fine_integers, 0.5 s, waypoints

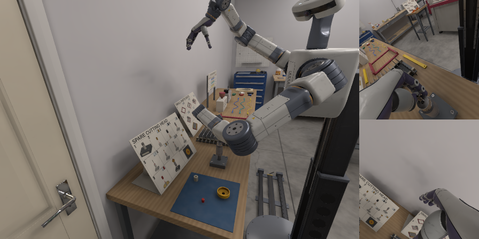R 564 -1 648, 0 0 -100, 100 0 0, 96, tips 15 -12 123, 21 106 124, 4 106 125, -13 107 122, -28 104 102. L 426 67 143, -17 8 -98, 45 89 -1, 0, tips 13 -61 116, 27 -54 126, 7 -62 128, -9 -40 60, -21 -41 54. Camera 293 946 630, 37 -85 -37, -93 -37 -5
56394,-59,64803,-22198,-22208,-30,9600,1493,-1203,12306,2112,10564,12424,394,10632,12533,-1255,10667,12163,-2814,10435,10223,42586,6708,14261,-6844,-28813,-525,0,1302,-6086,11628,2732,-5399,12626,657,-6244,12846,-948,-4018,5978,-2072,-4056,5436

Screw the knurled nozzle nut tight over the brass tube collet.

56431,291,64785,-22208,-22214,-2,9600,1492,-1200,12307,2112,10562,12425,393,10631,12533,-1256,10666,12164,-2814,10435,10224,42605,7508,14082,-15517,-25540,-1395,0,1869,-7306,10881,1833,-3314,11685,462,-3821,11540,-995,-4146,5702,-2111,-4099,5111
